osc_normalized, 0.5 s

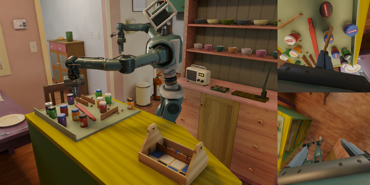R 399 -310 301, 0 0 -100, 0 -100 0, 110. L 552 428 166, 9 -19 -98, 92 40 0, 3. Base. Camera 54 1612 624, 9 -93 -34, -100 -10 -1

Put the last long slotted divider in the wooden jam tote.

[0.000, 0.000, 0.000, 0.000, 0.000, 0.000, -1.00, -0.428, 0.494, 0.036, -0.003, 0.001, -0.570, 1.00, 0.000, 0.000, 0.000]
